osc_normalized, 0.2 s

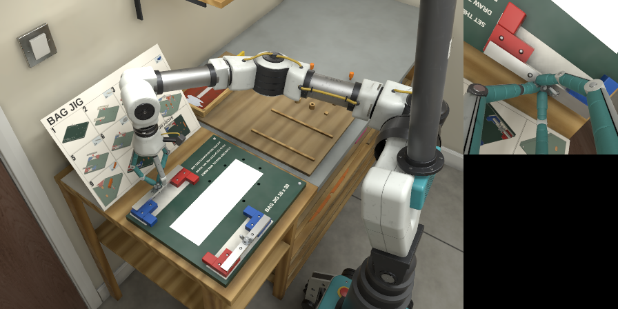R 648 161 56, 0 0 -100, -1 100 0, 6, tips 0 -7 197, 11 -8 197, -5 5 196. Base. Camera 56 705 1004, 36 -57 -73, -85 -53 -1

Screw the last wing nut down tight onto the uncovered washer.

[-0.001, 0.001, 0.008, -0.003, 0.001, 0.259, 0.92, 0.000, -0.035, 0.011, 0.080, 0.000, 0.020, -0.045, 0.038, 0.017, 0.000, 0.000, 0.000]
